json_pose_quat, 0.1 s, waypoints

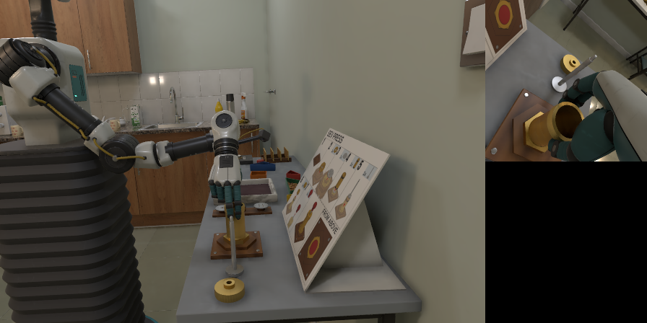R 547 -285 99, 1 1 -100, -3 -100 -1, 41, tips 15 19 124, 24 74 125, 6 74 125, -10 43 56, -22 42 51. Base. Camera 573 -1049 383, 0 98 -21, 100 -1 -5
{"arm": {"position": [0.547, -0.285, 0.099], "rotation": [0.003, -1.000, 0.013, -0.005], "gripper": 0.041, "thumb": [0.015, 0.019, 0.124], "index": [0.024, 0.074, 0.125], "middle": [0.006, 0.074, 0.125], "ring": [-0.010, 0.043, 0.056], "little": [-0.022, 0.042, 0.051]}, "base": [0.000, 0.000, 0.000]}

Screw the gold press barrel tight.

{"arm": {"position": [0.546, -0.287, 0.100], "rotation": [0.001, -0.978, 0.210, 0.000], "gripper": 0.026, "thumb": [0.014, 0.038, 0.120], "index": [0.023, 0.066, 0.124], "middle": [0.006, 0.068, 0.123], "ring": [-0.010, 0.042, 0.056], "little": [-0.021, 0.042, 0.051]}}
